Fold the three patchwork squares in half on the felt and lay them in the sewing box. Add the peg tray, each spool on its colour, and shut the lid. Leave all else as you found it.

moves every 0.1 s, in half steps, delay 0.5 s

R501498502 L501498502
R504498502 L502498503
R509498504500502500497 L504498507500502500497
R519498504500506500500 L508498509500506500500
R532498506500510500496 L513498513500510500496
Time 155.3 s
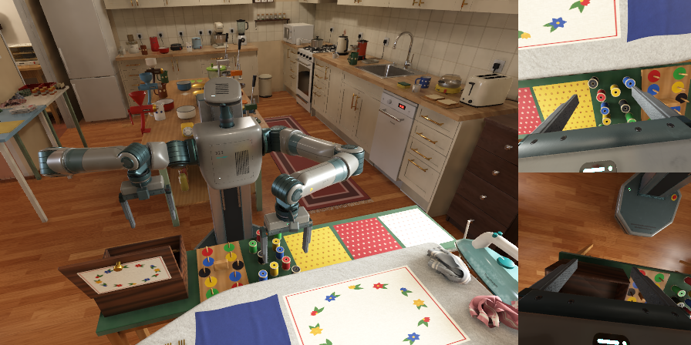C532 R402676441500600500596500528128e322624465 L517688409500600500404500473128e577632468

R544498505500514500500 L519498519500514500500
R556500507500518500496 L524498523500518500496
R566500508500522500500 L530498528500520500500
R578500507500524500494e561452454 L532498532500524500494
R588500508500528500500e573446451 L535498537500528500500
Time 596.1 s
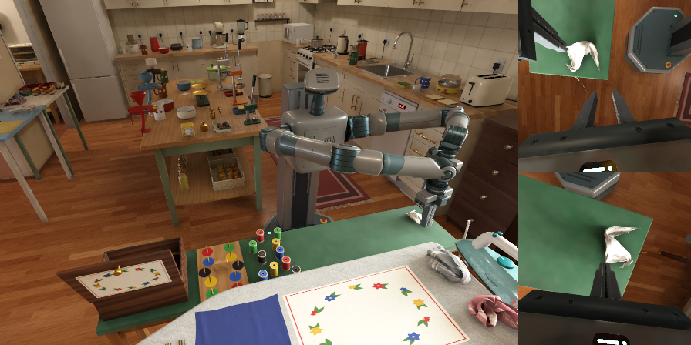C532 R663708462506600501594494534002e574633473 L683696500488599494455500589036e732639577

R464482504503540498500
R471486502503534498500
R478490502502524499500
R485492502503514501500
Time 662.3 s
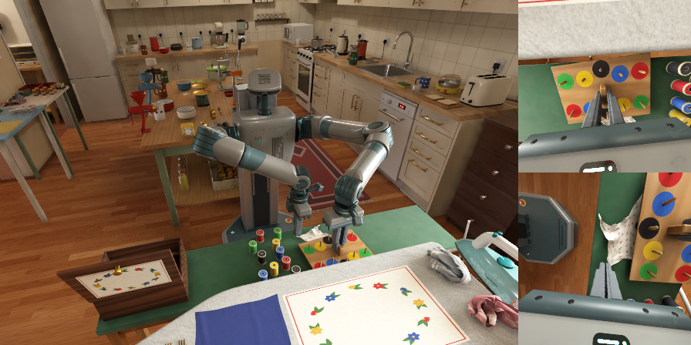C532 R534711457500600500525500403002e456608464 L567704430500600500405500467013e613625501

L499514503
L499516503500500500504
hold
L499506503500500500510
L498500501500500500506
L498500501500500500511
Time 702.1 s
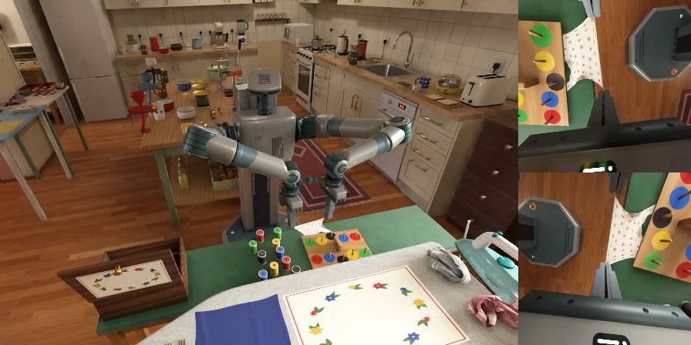C532 R530712469506600502528500404002e449607464 L570712481499600500468500595002e643630523

hold
hold
hold
L499500503
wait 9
L500498504
hold
R494498502
hold
hold
hold
hold
hold
R497500502
hold
L499498503
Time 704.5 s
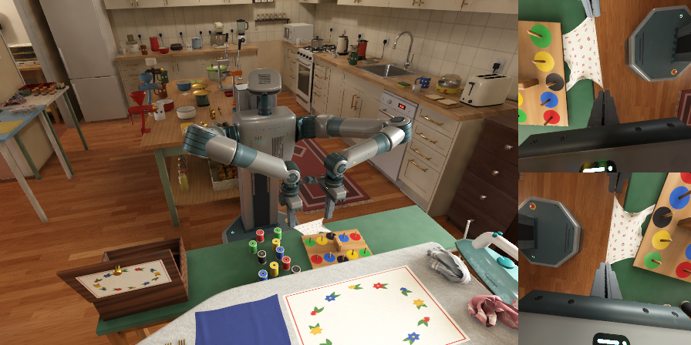C532 R529712469506600502528500404002e449607464 L570712481499600500468500595002e643630523

hold
R494498502
hold
hold
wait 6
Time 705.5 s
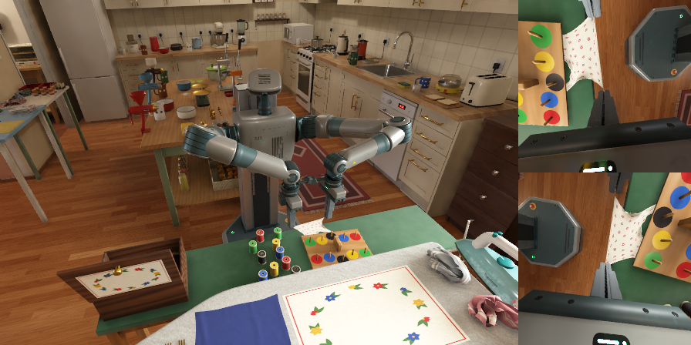C532 R529712469506600502528500404002e449607464 L570712481499600500468500595002e643630523

hold
hold
L500498504
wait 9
R495500503
hold
hold
hold
R496498500
Re507494503
hold
hold
hold
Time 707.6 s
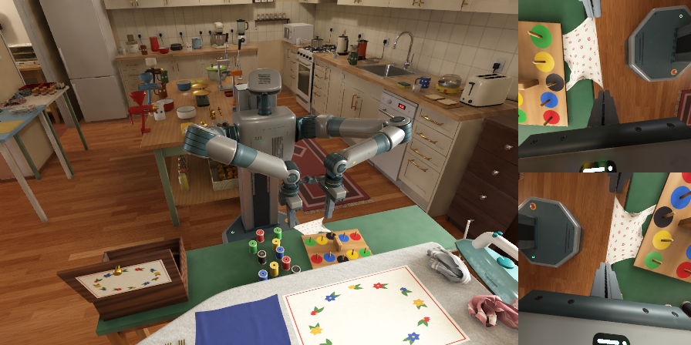C532 R529712469506600502528500404002e449607464 L570712481499600500468500595002e643630523

hold
hold
hold
L500498504
hold
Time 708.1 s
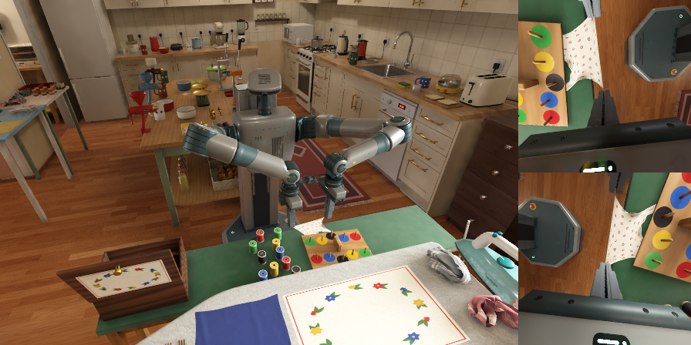C532 R529712469506600502528500404002e449606464 L570712481499600500468500595002e643630523

hold
hold
L499500503
hold
R495498503
L499498503
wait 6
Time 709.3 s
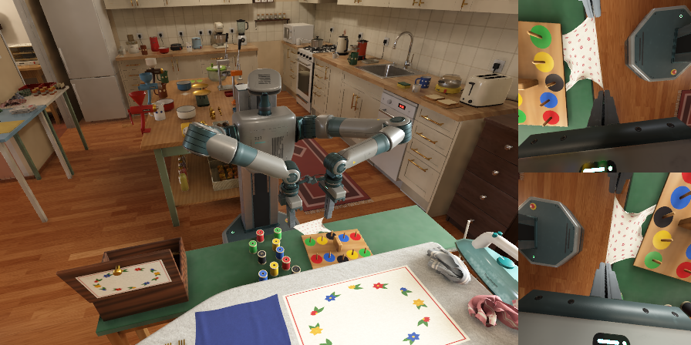C532 R529712470506600502528500404002e449606464 L570712482499600500468500595002e643630523

hold
hold
hold
hold
L500498504
hold
hold
R494500502
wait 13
R495498503
hold
hold
hold
L500500504
hold
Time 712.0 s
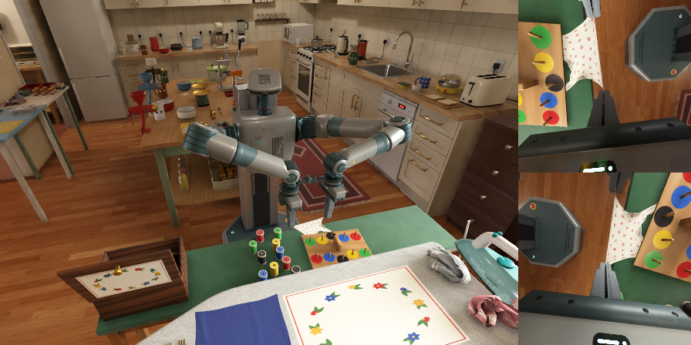C532 R529712470506600502528500404002e449606464 L570712482499600500468500595002e643630523

hold
L499498503
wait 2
R496494500 L501494502
R496490498 L500488500
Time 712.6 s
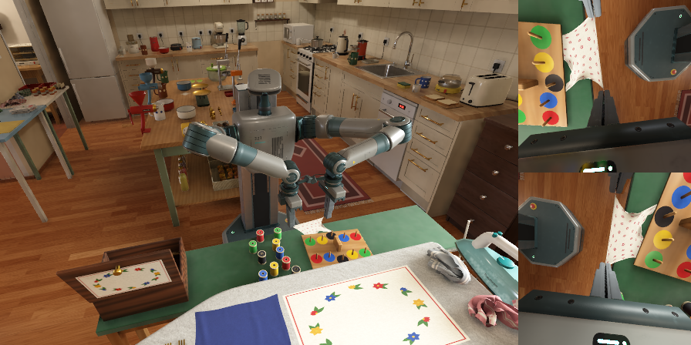C532 R529712470506600502528500404002e449606465 L570712482499600500468500595002e643630523

R497482495498500504500 L501480497
R498474494 L501474494
R499466491 L504468491
R501462490 L504462488
R500462488499502503500 L503460486
R500464488 L503462486e493478500
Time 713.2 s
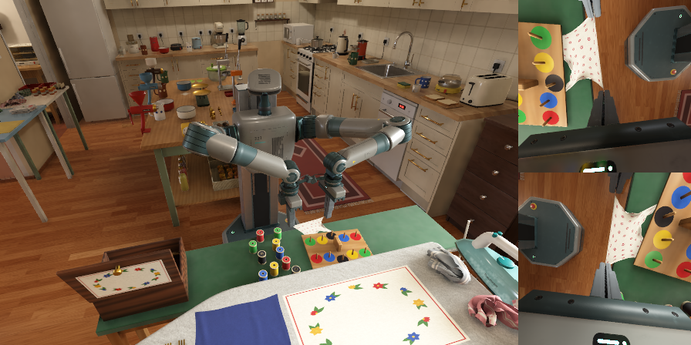C532 R529712470506600502528500404002e449606465 L570712482499600500468500595002e643630523

R500466486498500504500 L504466483
R501470483498500504500 L507468481
R503470479499500506500 L508468476502502499500
R503472475499500506500 L511470472500504500500
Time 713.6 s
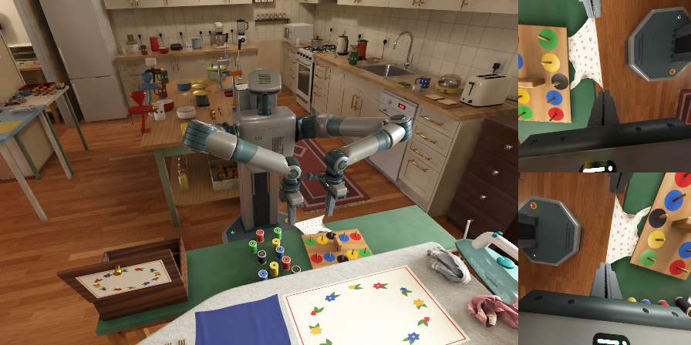C532 R530707469505600501529500404002e449604466 L570707481499600500468500595002e643628523

R504472473499500506500 L510470467500504500500
R503474472 L510472467499504498500
R504474473498500504500 L510472470499504498500
R504474476 L509474473
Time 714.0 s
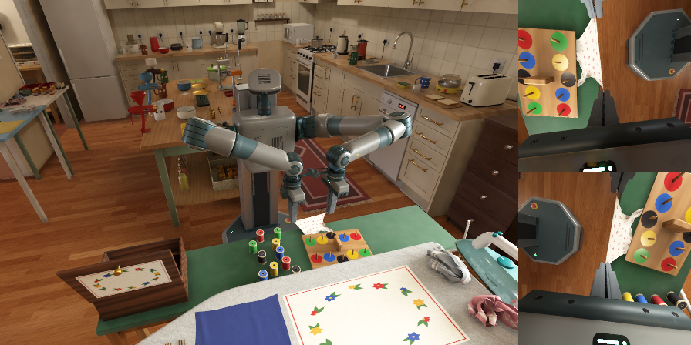C532 R530702467504600501528500404002e449602467 L571702478499600500468500595002e642625524

R503474479 L507474477
R501476483 L506476480
R499476484 L505478482
R500478486 L505480485
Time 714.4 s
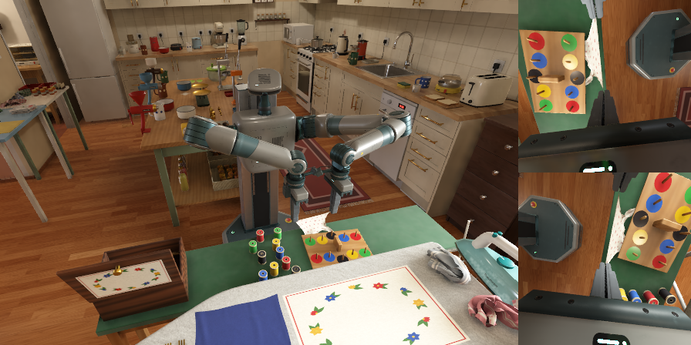C532 R532698462502600500528500404002e450601467 L572697473499600501470499595002e641623523

R500478486 L504480488
R500480488 L504480488
R499478491 L504478491
R497476492 L503478493e491488496
